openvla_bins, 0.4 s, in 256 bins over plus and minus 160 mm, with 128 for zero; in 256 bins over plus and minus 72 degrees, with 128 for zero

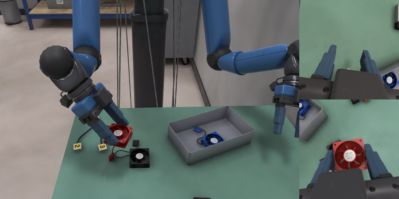R -83 81 682, 58 75 31, -29 55 -78, 59. L 382 89 733, -18 98 -4, -98 -18 -1, 50. Camera 631, 1 -80 -60

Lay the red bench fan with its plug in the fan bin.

200 88 131 125 119 119 134 128 128 128 128 128 128 135
